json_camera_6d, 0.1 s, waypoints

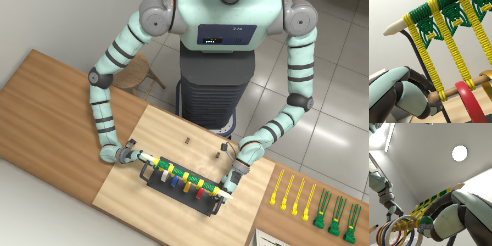R -108 152 959, 87 49 2, 23 -37 -90, 16, tips 14 25 104, 18 53 105, 3 55 105. L 111 251 924, -54 62 57, 13 -60 79, 17, tips 12 -25 104, 17 -54 105, 2 -54 105. Base. Camera 1895, 0 -30 -95
{"right": {"position": [-0.108, 0.152, 0.959], "rotation": [0.434, -0.787, 0.438, 0.235, -0.371, -0.898], "gripper": 0.016, "thumb": [0.014, 0.025, 0.104], "index": [0.018, 0.053, 0.105], "middle": [0.003, 0.055, 0.105]}, "left": {"position": [0.111, 0.251, 0.924], "rotation": [-0.832, -0.499, -0.241, 0.133, -0.602, 0.788], "gripper": 0.017, "thumb": [0.012, -0.025, 0.104], "index": [0.017, -0.054, 0.105], "middle": [0.002, -0.054, 0.105]}, "base": [0.000, 0.000, 0.000]}

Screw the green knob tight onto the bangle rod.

{"right": {"position": [-0.108, 0.152, 0.959], "rotation": [0.443, -0.877, 0.185, 0.111, -0.151, -0.982], "gripper": 0.002, "thumb": [0.013, 0.047, 0.096], "index": [0.017, 0.041, 0.100], "middle": [0.004, 0.046, 0.101]}, "left": {"position": [0.110, 0.251, 0.925], "rotation": [-0.835, -0.497, -0.236, 0.134, -0.600, 0.789], "gripper": 0.002, "thumb": [0.014, -0.047, 0.096], "index": [0.017, -0.041, 0.101], "middle": [0.003, -0.048, 0.102]}, "base": [0.000, 0.000, 0.000]}
